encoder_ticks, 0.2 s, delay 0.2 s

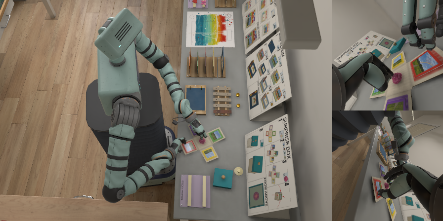R joints -27 61 -28 126 -133 7 138, 242 -235 46, 45 12 -88, 45 82 34, 30, tips 13 18 105, 20 61 106, 5 61 105. L joints 33 4 -71 81 1 -38 55, 353 -196 31, 24 -33 -91, -54 74 -41, 0, tips 18 -37 68, 15 -39 104, 5 -37 62. Torso joints 333. Base. Camera 182 -855 1603, 0 48 -88, 99 -11 -6
1744,2746,1725,3478,538,2125,3617,30,13,18,105,20,61,106,5,61,105,2429,2089,1242,2971,2061,1612,2673,0,18,-37,68,15,-39,104,5,-37,62,333,0,0,2048

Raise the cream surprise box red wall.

1742,2745,1727,3480,536,2128,3617,30,12,18,105,20,61,106,5,61,106,2407,2174,1234,3080,2074,1586,2682,0,18,-37,68,15,-40,104,5,-37,62,333,0,0,2048
